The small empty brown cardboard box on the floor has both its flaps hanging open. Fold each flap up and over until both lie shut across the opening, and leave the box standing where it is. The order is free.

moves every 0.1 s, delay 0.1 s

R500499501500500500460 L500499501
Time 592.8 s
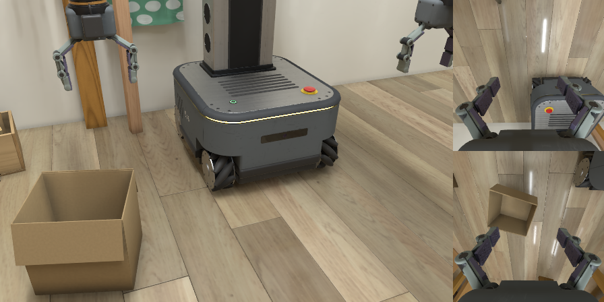C530 R439564431500600500594500535106e404454482 L606564459500600500406500465106e578514535

R497503493497496501460
R494511481493489503460
R492521468490481506500
R494530459490475510460
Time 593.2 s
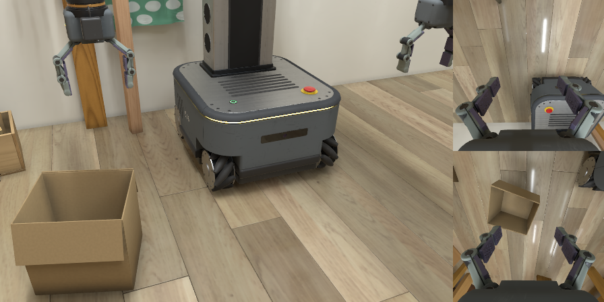C530 R438565428499600497591502540094e404459485 L606564459500600500406500465106e578514535

R499536454492470514468
R506538452496467518500 L501500500
R513538452500465521500
R520536453505464523500
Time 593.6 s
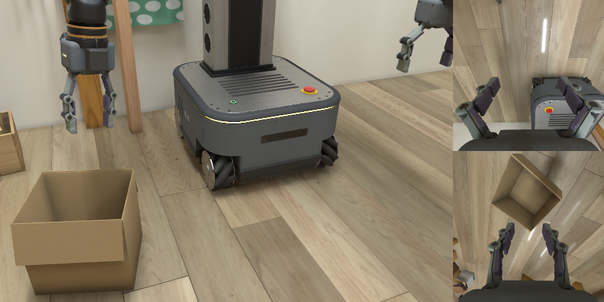C530 R437576414488598487573517566056e418488494 L606564459500600500406500465106e578514535

R527532454508463524500
R533528456511463525500
R539521458512463525500
R543515460512465525500
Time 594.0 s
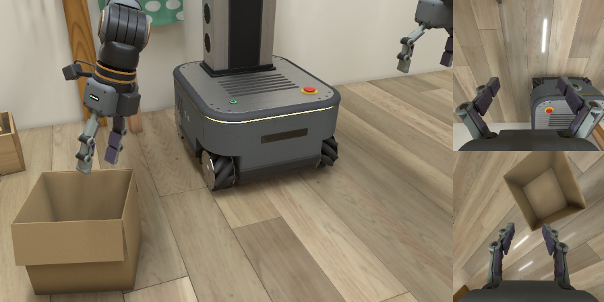C530 R444587400469594488537524590056e446506484 L606564459500600500406500465106e578514535

R547509463510467522500
R549504466508471519500
R541501474505478513500
R527499483
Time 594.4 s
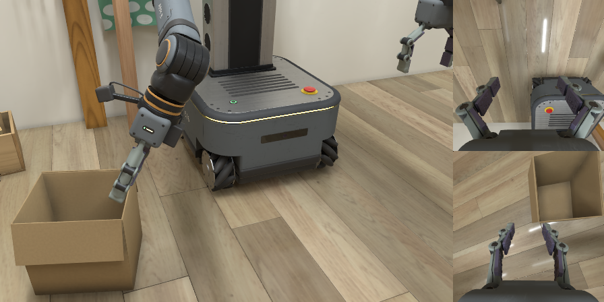C530 R458591388453587485500517599056e469506470 L606564459500600500406500465106e578514535

R513498492501494503500
hold
hold
R500499501
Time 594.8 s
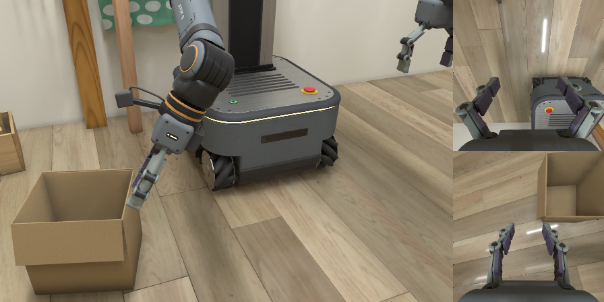C530 R463591385450585482491515598056e476503465 L606564459500600500406500465106e578514535

hold
hold
R499501500 L500501500
R499505500e500506499 L500505500e500506499
R500512500e500513500 L500512500e500513499
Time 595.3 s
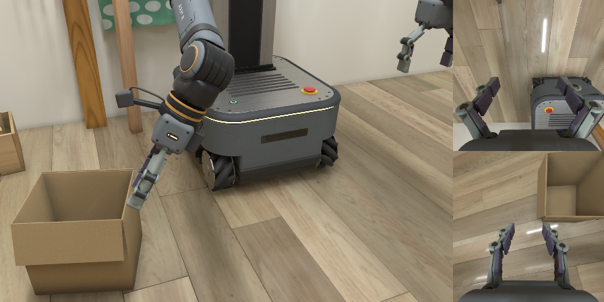C530 R463591385450585482491515598056e476503465 L606564459500600500406500465106e578514535

R500520501e500523501 L500521501e500522500
R500527501e501526499 L500528501e500527500
R500534501e503525494 L500534501e500529500
R500533500e503526495 L500534501e500529500
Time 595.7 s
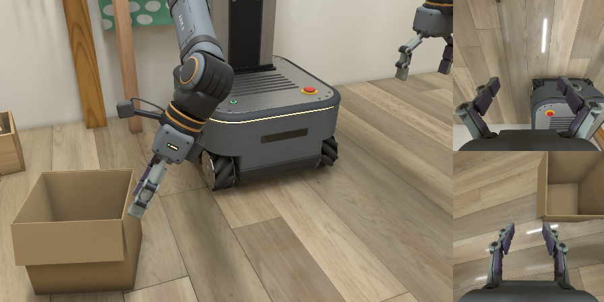C530 R463597385450585482491515598056e476508465 L606569459500600500406500465106e578519535

R500531500e502527497 L500531500e500529500
R500528500e501529499 L500529500e500529500
R500527500e501529500 L500528500e500529499
R500528500e501529499 L500528500e500529499
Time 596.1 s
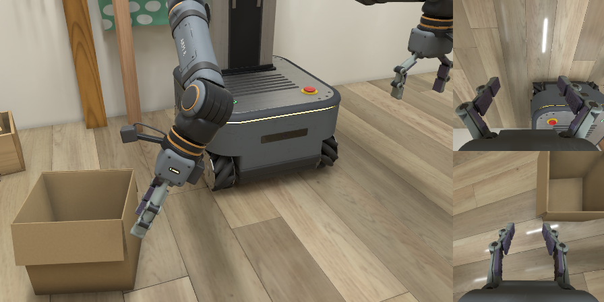C530 R463607385450585482491515598056e477516463 L606580459500600500406500465106e578528535

R500528500e501529500 L500528500e500529499
R500528500e500529500 L500528500e500529500
R500528501e501529500 L500529500e500529500
R500529501e501528499 L500529500e500529500
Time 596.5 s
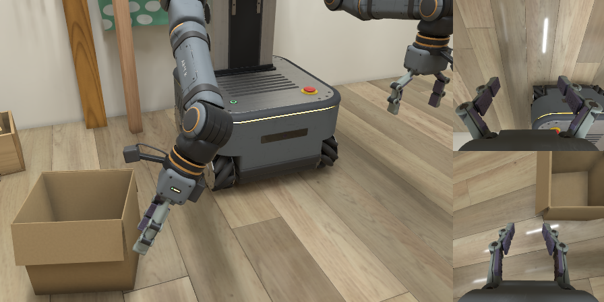C530 R463616385450585482491515598056e477526463 L606589459500600500406500465106e578537535

R500528501e501529500 L500528501e500529500
R500528500e501529499 L500528501e500529500
R500527500e500530500 L500527501e500529500
R500524500e499532503 L500525500e500529499
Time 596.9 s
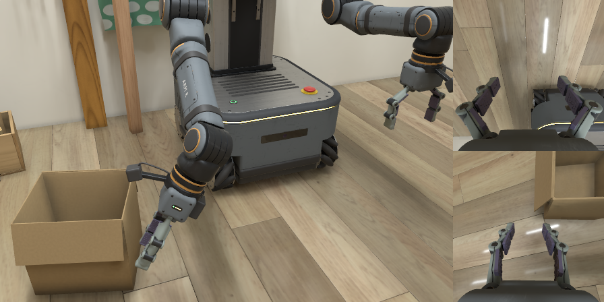C530 R463626385450585482491515598056e477535463 L606598459500600500406500465106e578546535

R500518500e498529505 L500519500e500526499
hold
hold
hold
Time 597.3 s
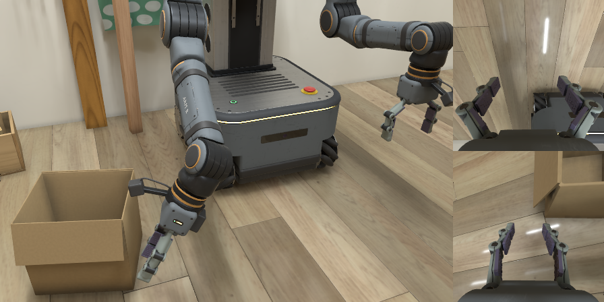C530 R463632385451585482491515598056e476544465 L606605459500600500406500465106e578555535

hold
R491500497500500501500
R482500493500500502500
R474500490
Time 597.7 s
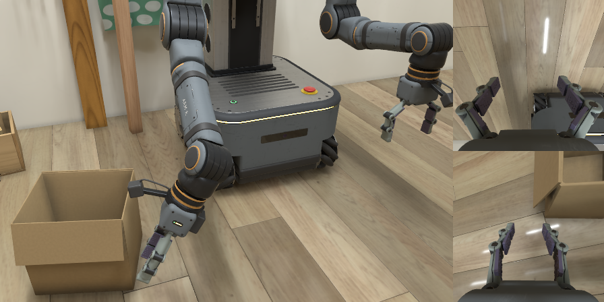C530 R462633385450585482491515598056e476544465 L606605459500600500406500465106e578555535

R473499489500500502500
R478499490500500502500
R485498491499501502500
R491495490495504502500
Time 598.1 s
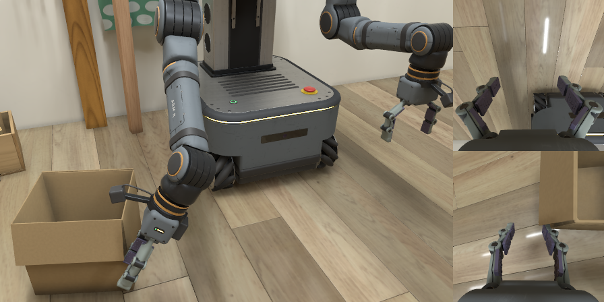C530 R454633381448584483491515598056e475541459 L606605459500600500406500465106e578555535

R495491486489507502500
R497486483484509502500
R498481480480511502500
R498474478478511502500
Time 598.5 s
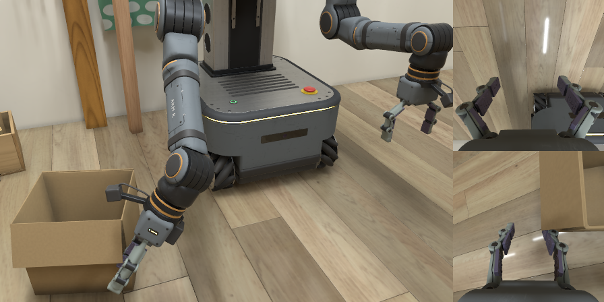C530 R453631377445580477497526597056e476538456 L606605459500600500406500465106e578555535

R498467477477512503500
R498460480478513504500
R497455485480515504500
R496452493482518503500
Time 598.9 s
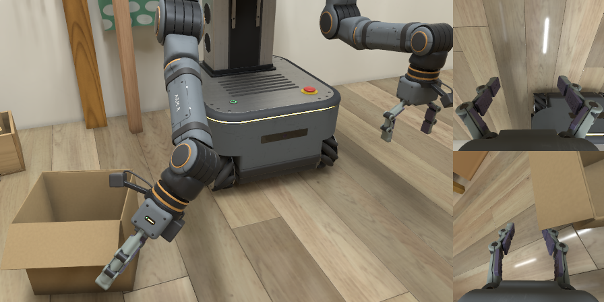C530 R452621370439572467509548587056e475541459 L606605459500600500406500465106e578555535

R494451501485520502500
R493452511488521501500
R493455520492520501500
R493461528499516502500
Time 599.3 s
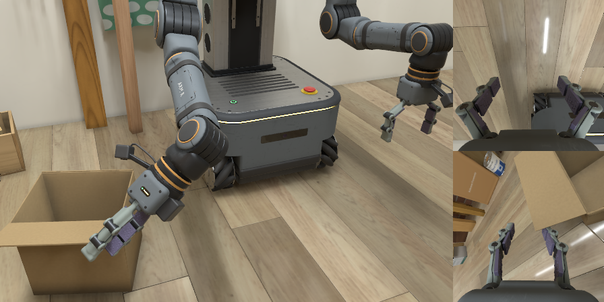C530 R451606370431566469525561575056e474543463 L606605459500600500406500465106e578555535

R493468534506511503500
R490470534513506505500
R487471533517502507500
R483481538520499508500
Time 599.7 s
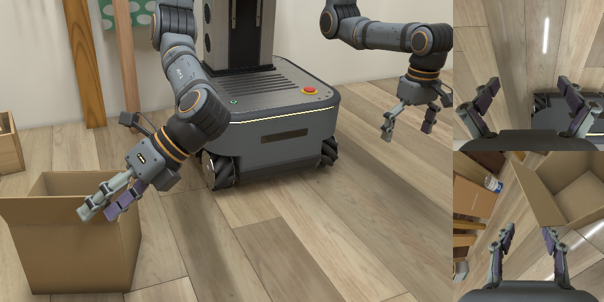C530 R448596380426565480532559575056e471546468 L606605459500600500406500465106e578555535

R481496544522496507500
R481512545521494506500
R483522541520494505500
R487528533514495503500
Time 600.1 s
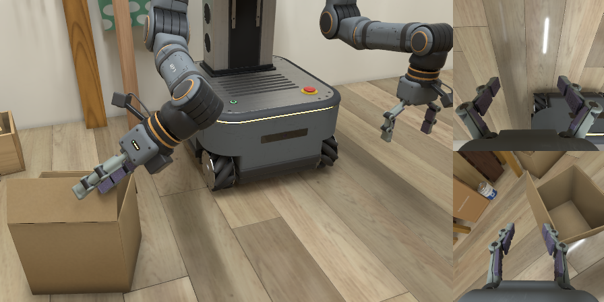C530 R443594392422562491524543587056e466549474 L606605459500600500406500465106e578555535

R491530525509497501500
R495526517
R498520510
R500513505
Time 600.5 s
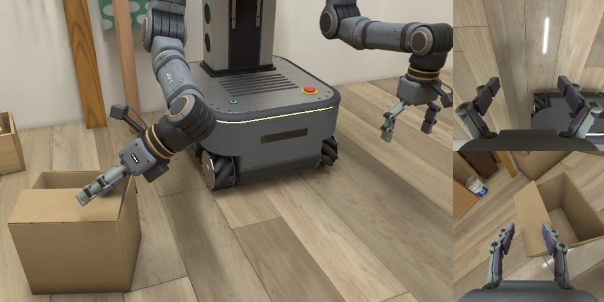C530 R440603400421562494520535592056e464551479 L606605459500600500406500465106e578555535

R500510504500499500500
hold
hold
hold
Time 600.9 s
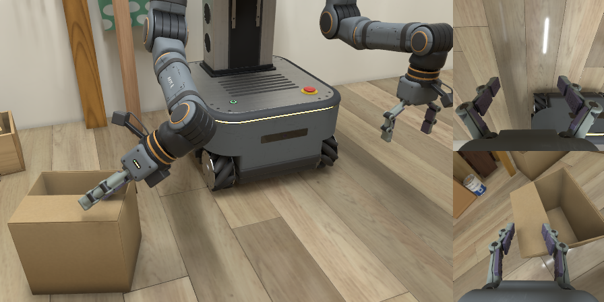C530 R440606401421562494520534592056e464551480 L606605459500600500406500465106e578555535

hold
R504491498501497501500
R510482497503494501500
R520476500505493502500
R528476505506493501500
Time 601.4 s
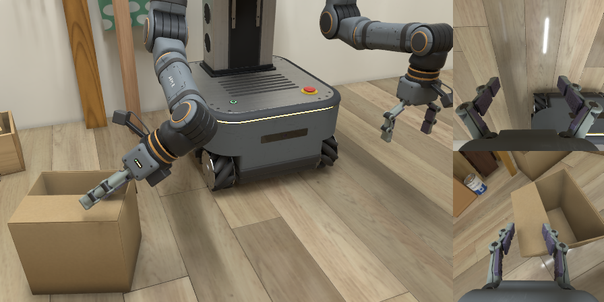C530 R441605401421561493517533593056e465551481 L606605459500600500406500465106e578555535

R534484514508494499500
R538493521509495497500
R539506529510495495500
R539517536511495495500
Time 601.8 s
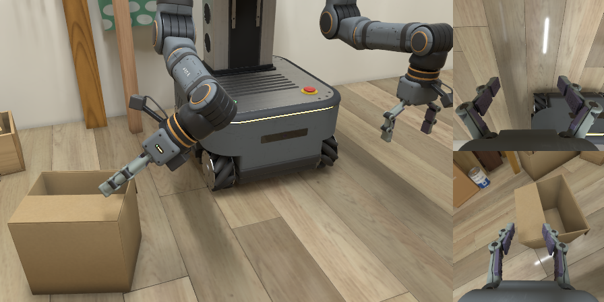C530 R450599403422562492511526596056e469553485 L606605459500600500406500465106e578555535

R534529541511494494500
R528537546512494494500
R519544550512493494500
R511548553512493495500
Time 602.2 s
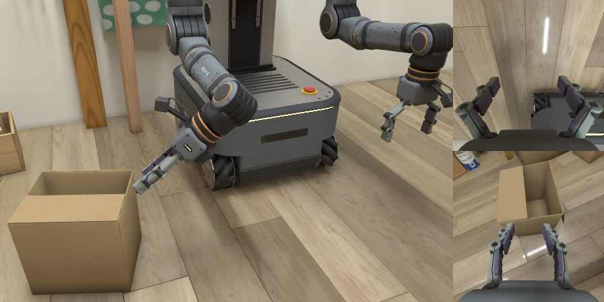C530 R461606415426567495506514599056e476555493 L606605459500600500406500465106e578555535

R502550555511494496500
R494550555511494496500
R487549554510495496500
R483545551510496497500
